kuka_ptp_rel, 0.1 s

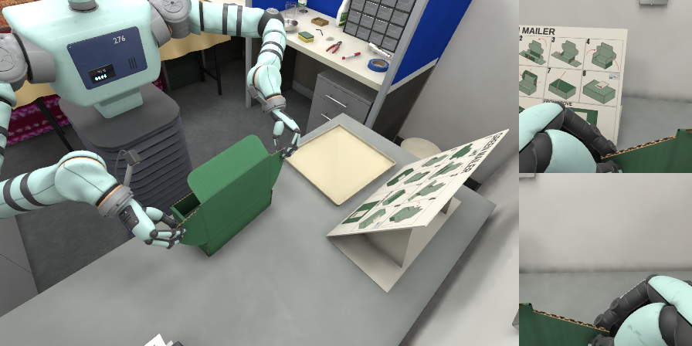R joints 48 47 -30 105 56 -72 112, 608 -146 998, 30 65 -70, 91 -42 0, 0, tips 12 34 103, 18 42 105, 5 45 106. L joints 69 68 -65 108 51 -51 133, 602 166 998, 31 -64 -70, -90 -43 0, 0, tips 12 -35 103, 18 -43 105, 4 -47 106. Torso joints 246. Base. Camera 900 -232 1484, -45 48 -75, 71 71 3

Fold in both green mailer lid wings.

R: PTP_REL {A1 -0.28, A2 -1.27, A3 -0.07, A4 1.54, A5 -2.34, A6 -4.43, A7 5.21}
R: GRIP(0.5)
L: PTP_REL {A1 -0.34, A2 -0.95, A3 0.62, A4 1.59, A5 -0.49, A6 -5.78, A7 5.55}
L: GRIP(0.3)
L: SET_middle({middle_x 0.1, middle_y 1.0, middle_z -0.9})
